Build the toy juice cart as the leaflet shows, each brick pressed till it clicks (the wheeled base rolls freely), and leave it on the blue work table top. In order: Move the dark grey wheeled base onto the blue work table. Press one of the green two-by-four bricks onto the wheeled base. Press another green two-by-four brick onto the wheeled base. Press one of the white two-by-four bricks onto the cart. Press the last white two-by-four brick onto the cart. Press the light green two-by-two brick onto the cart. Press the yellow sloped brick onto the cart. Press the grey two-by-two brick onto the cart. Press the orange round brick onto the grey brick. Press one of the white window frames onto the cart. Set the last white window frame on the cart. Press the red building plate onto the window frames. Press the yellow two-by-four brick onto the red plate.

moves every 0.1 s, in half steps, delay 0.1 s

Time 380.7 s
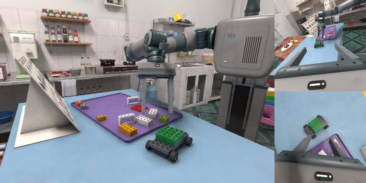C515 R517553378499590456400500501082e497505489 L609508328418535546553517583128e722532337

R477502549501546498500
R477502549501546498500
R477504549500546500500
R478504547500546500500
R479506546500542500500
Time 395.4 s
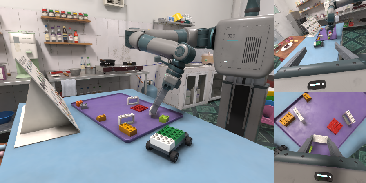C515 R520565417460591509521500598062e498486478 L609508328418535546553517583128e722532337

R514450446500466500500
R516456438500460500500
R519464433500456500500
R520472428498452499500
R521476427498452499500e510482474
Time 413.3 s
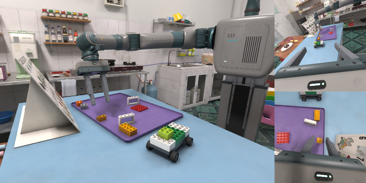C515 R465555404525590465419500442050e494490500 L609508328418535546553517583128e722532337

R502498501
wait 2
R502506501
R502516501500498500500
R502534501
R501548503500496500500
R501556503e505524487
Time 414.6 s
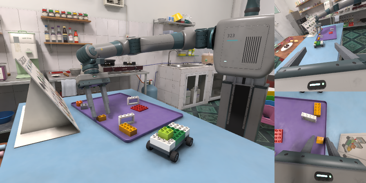C515 R465568404526590465420500440050e494496498 L609508328418535546553517583128e722532337

hold
R501498503500500500470
hold
hold
hold
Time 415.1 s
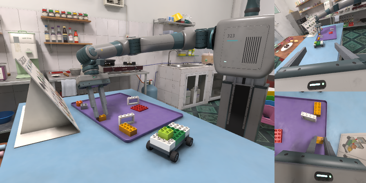C515 R465569404526590465420500440030e494496498 L609508328418535546553517583128e722532337

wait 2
R502494501
R503486502
R508476498498504499500
R515466494500508500500
R526458487500514500500
R539452480500520500500
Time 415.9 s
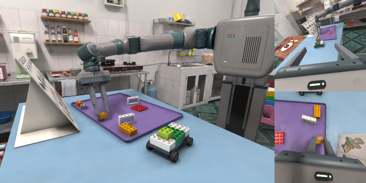C515 R466565403525590464418500443030e494495499 L609508328418535546553517583128e722532337

R552452472498528499500
R566452464498536499500
R575458460498542499500
R580462456500544500500
R584470453500546500500
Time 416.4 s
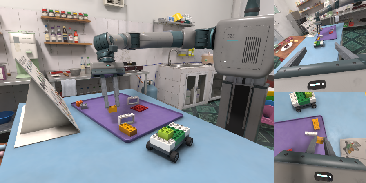C515 R479555395515590459406500465030e493489505 L609508328418535546553517583128e722532337

R584474453498548499500
R586480454499548497500
R585482456499548497500e504470452
R585484456499548497500e507472439
R583486455500548500500
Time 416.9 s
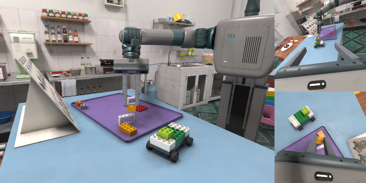C515 R497550385500590456400500501030e493483500 L609508328418535546553517583128e722532337

R582490456500548500500
R582492456500548500500
R584496457500548500500
R584500457500548500500
R580506460500546500500
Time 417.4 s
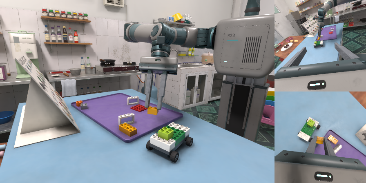C515 R516549375484590460407500537030e496478484 L609508328418535546553517583128e722532337

R576512462500544500500e538504395
R566516468500538500500e537504410
R555518476497530501500
R539518483497522501500
R526516490498516499500
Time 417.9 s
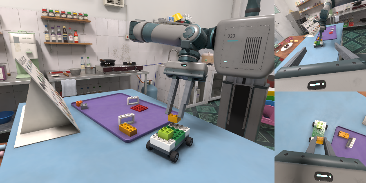C515 R531552367473590466422500562030e504479463 L609508328418535546553517583128e722532337

R514512496
R507508499
hold
R501500503
hold
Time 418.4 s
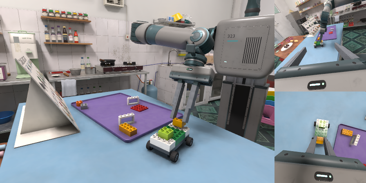C515 R533555366472590467425501566030e506481458 L609508328418535546553517583128e722532337

hold
hold
hold
R498498503
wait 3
R501502503
R501504503
R500506504502502501500
hold
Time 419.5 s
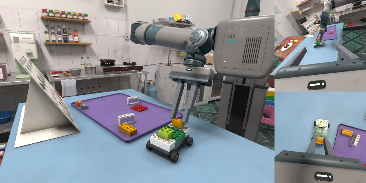C515 R533555366472590467425501566030e506481459 L609508328418535546553517583128e722532337

R501502503
R503500499
R502502501
R501506503
R498514503
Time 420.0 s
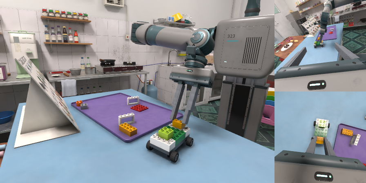C515 R533556366471590468426500567030e507481457 L609508328418535546553517583128e722532337

R496522503
R496524503
hold
R500514504
R502510505
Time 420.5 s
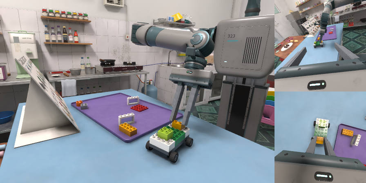C515 R533557365470590467425500567030e507483458 L609507328418535546553517583128e722532337

R502504505
R502502505
R502500505
hold
hold
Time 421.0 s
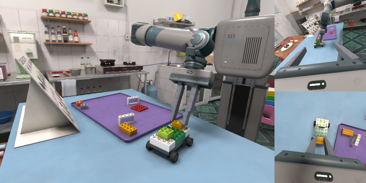C515 R533557365471590467425500567030e507482458 L609508328418535546553517583128e722532337

R500500504
hold
hold
R500500504500500500514
hold
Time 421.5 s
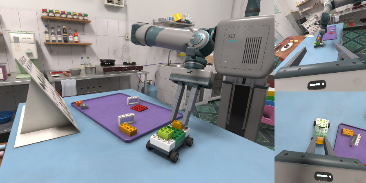C515 R533557366471590468425500567030e506482458 L609508328418535546553517583128e722532337

hold
hold
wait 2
R501492503
R499484502
R497474505
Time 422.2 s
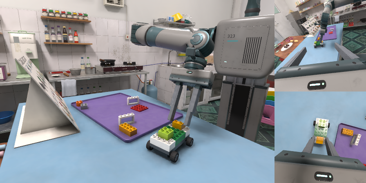C515 R533557366471590468425500567044e506482458 L609508328418535546553517583128e722532337

R491466509
R479462518500502500500e492472518
R464460528500506500500
R445464545500508500500
R427472557500512500500
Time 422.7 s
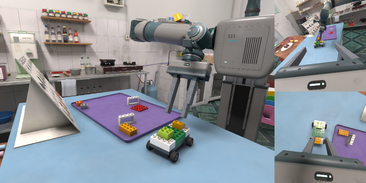C515 R530550368470590468426500568044e505478461 L609508328418535546553517583128e722532337

R408484570500514500500
R397494577500516500495
R391502583500516500500e468500597
R388506584500518500500
R388506586500518500500
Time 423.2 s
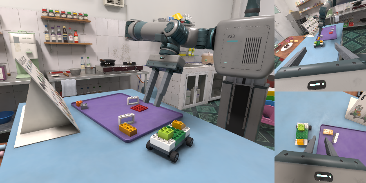C515 R510547382467590471434500575039e498476479 L609508328418535546553517583128e722532337

R388506586500518500500
R388508586499518502500e486508586
R388510586499518502500e490508584
R388510586499518502500e494508577
R389510587500516500500e496510576
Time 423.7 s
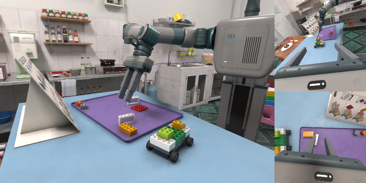C515 R485549401463590476445500583039e494478500 L609507328418535546553517583128e722532337

R388510586500516500500e499510571
R388510586499516502500e500512564
R388514584501518503500e502514554
R390514585501518503500e503510548
R395516581500518500500
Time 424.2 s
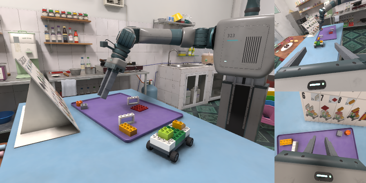C515 R460552419461590480456500590039e493480517 L609507328418535546553517583128e722531337

R402514576500516500500
R418512564499512502500
R434508552501510503500
R454504536501508503500
R471502523
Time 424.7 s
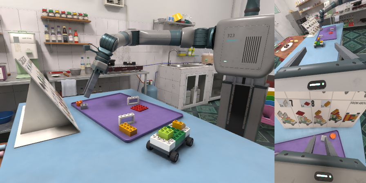C515 R439555434459590485466500594039e494482525 L609508328418535546553517583128e722532337

R486500513
hold
hold
hold
hold
hold
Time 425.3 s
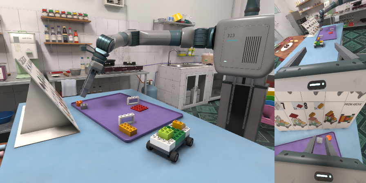C515 R435556437458590486468499595039e494483526 L609508328418535546553517583128e722532337

hold
R502498501
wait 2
R502506501
R502516501498502499500
R502534501
R502548501
R502554501e497518485
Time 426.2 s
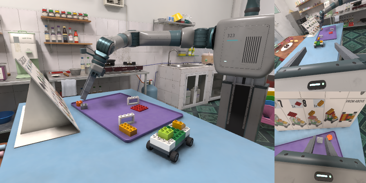C515 R435560437458590486469500595039e494484525 L609508328418535546553517583128e722532337

R502552501
R502538501
R502524501
hold
hold
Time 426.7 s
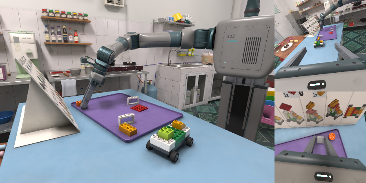C515 R435569437458590486469500595039e494488524 L609508328418535546553517583128e722532337

hold
R502498501500500500481
hold
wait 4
R502494501
R504490500
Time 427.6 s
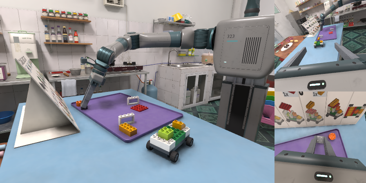C515 R435570437458590486469500595030e494488524 L609508328418535546553517583128e722532337

R513482493500498500500
R523476483500496500500
R540470470500494500500
R555468455500492500500
R572466442500490500500
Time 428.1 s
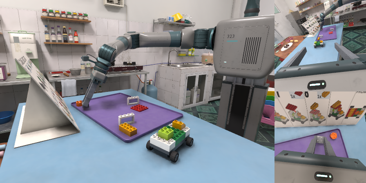C515 R439566434458590485467500594030e494486523 L609508328418535546553517583128e722532337

R586468429500488500500e496484459
R597470421500486500500e495484447
R603472415500484500500e497486441
R606476413500482500500e498490435
R606478413500482500500e500488427
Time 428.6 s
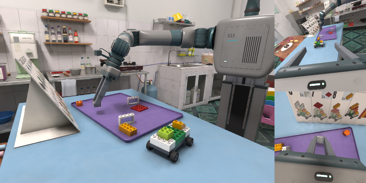C515 R457559419459589481458500591030e493483515 L609508328418535546553517583128e722532337

R608480414501484498500
R608480414501484498500
R609478412498482499500
R606480413498482499500
R608482414498482499500e515490408
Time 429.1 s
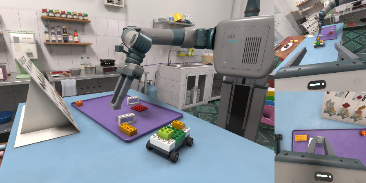C515 R481555399462590477446500584030e494481498 L609508328418535546553517583128e722532337

R606482413500484500500
R609484412500484500500
R609486412500484500500
R605488415498482499500e533498400
R601490419498484499500e537494406 Le494502499
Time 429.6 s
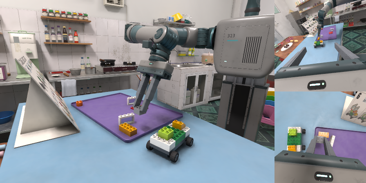C515 R505552379466590472436500577030e498479477 L609508328418535546553517583128e722532337

R594492427498484499500
R581496438498488499500
R562496450498490499500
R547498465498492499500
R531500478
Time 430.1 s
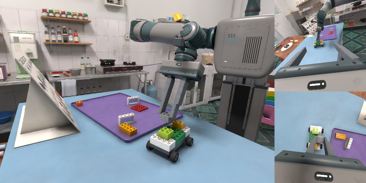C515 R524551363469590468428500570030e506479459 L609508328418535546553517583128e722532337

R518500489
R506500497500498500500
hold
hold
hold
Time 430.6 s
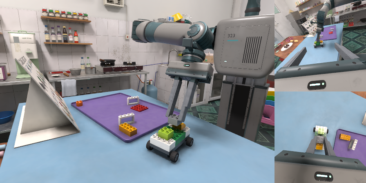C515 R528551360470590467426500568030e508479456 L609508328418535546553517583128e722532337

hold
hold
R500498504
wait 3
R498502503
R498508503
R500516504
R500520504
R502518505
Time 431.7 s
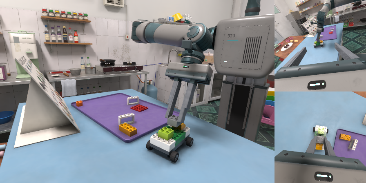C515 R528552360470590467426500568030e507480456 L609508328418535546553517583128e722532337

R501514503
R501508503
R501504503
hold
hold
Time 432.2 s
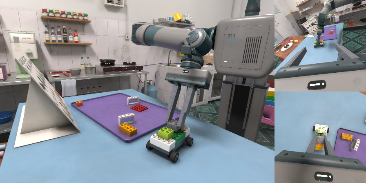C515 R528556360470590467426500568030e507482456 L609508328418535546553517583128e722532337

hold
R500500504
R502502505
R502504505
R500504504
R501502503
R503500499
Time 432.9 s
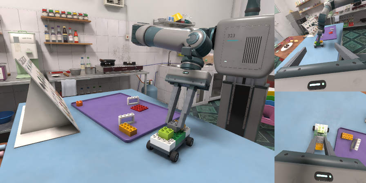C515 R529557361470590467426500568030e507483456 L609508328418535546553517583128e722532337

R502502501
R501504503
R499512502501500498500
R497522501
R497524501
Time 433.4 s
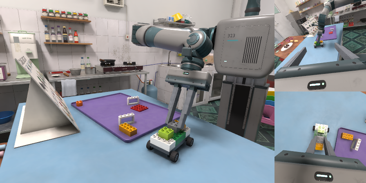C515 R529557360470590467426500568030e507483456 L609508328418535546553517583128e722532337

hold
R500514504
R502508505
R502504505
R502500505500500500500e499496497
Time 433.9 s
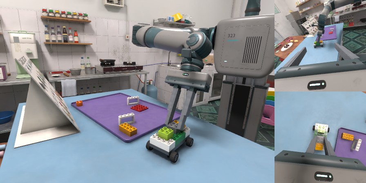C515 R528558360470590467426500568030e508484456 L609508328418535546553517583128e722532337

Re502496497
hold
hold
hold
hold
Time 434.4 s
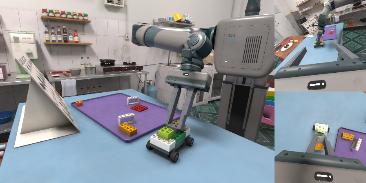C515 R529558360470590467426500568030e508483456 L609508328418535546553517583128e722532337

R501500503500500500514
hold
R501498503
hold
hold
hold
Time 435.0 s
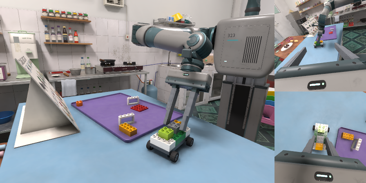C515 R529558360470590467426500568044e508483456 L609508328418535546553517583128e722532337

hold
R499492502
R498486503
R497474505
R492466509
R479460520500502500500
R465460533500506500500
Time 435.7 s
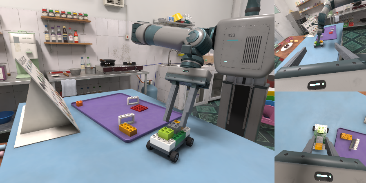C515 R528554361470590467426500568044e507481457 L609508328418535546553517583128e722532337

R445464549500508500500
R430472564500510500500e470482566
R412484579500514500500e465486583
R401494587500516500506
R396498591500516500500
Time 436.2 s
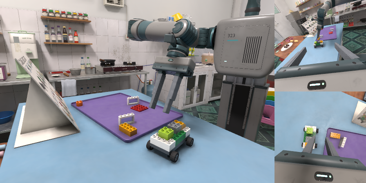C515 R516548371468590469431500572044e501477469 L609508328418535546553517583128e722532337

R395502593500516500500
R394504594500516500500
R394504594500516500500e480506597
R394506594500516500500e486500591
R394506594502516501500
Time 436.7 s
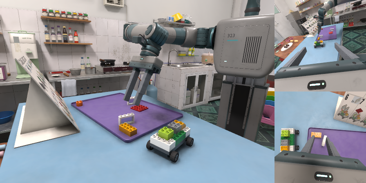C515 R492548391465590473440500580050e495478491 L609508328418535546553517583128e722532337

R394508594502516501500
R394506594500516500500
R394508594500516500500
R394508594499516502500e501508572
R395510593499516502500e503502564
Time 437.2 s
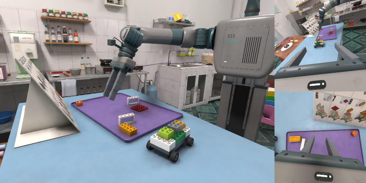C515 R468550411462590478450500587050e493480511 L609508328418535546553517583128e722532337

R395510593499516502500
R395510593500516500500
R397512594502516501500
R401512591502514501500
R407512583499514502500
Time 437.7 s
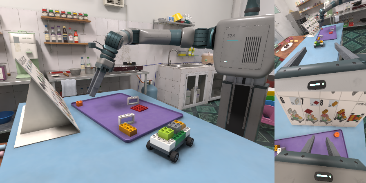C515 R445553431459590483461500592050e494481525 L609508328418535546553517583128e722532337

R420510572499512502500
R435508558499510502500
R456504542e500500504 Le497498498
R471502527502504501500
hold
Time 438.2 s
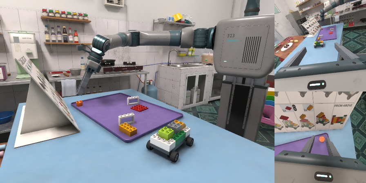C515 R428556446458590486469500595050e495483531 L608508329418535546553517583128e722532337

R494498506499502502500
hold
hold
R503498502500500500500
hold
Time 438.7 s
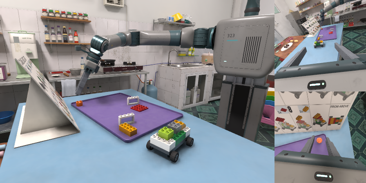C515 R426556448457589486470500595050e495483531 L609508328418535546553517583128e722532337

R502506501
R502516501
R502534501
R502548501
R502554501
R502552501
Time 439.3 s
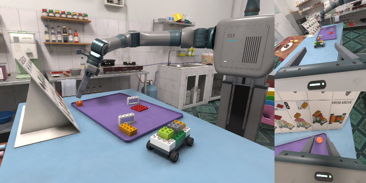C515 R426561448457589487470500595050e495485531 L609508328418535546553517583128e722532337

R502538501
R502524501
hold
hold
R502500501
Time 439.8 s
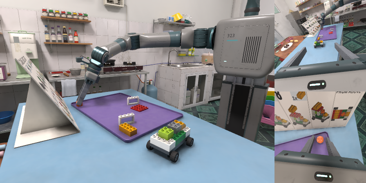C515 R426569448457589486470500595050e495488530 L609508328418535546553517583128e722532337

R502500501500500500470
hold
hold
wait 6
R503498499
hold
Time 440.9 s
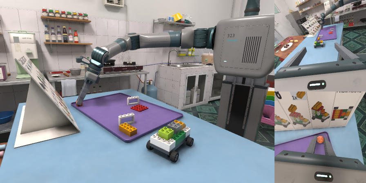C515 R426570448457589486470500595030e495488529 L609508328418535546553517583128e722532337

hold
hold
R502492501
R505486498
R515476490
R529470477500498500500
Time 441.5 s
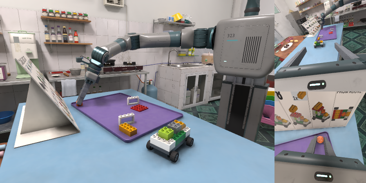C515 R426569447457589486470500595030e495488529 L608508328418535546553517583128e722532337

R549464461500496500500e496482482 Le498500499
R568462444500494500500
R586466429500492500500
R596470419500492500500
R604474414501492498500
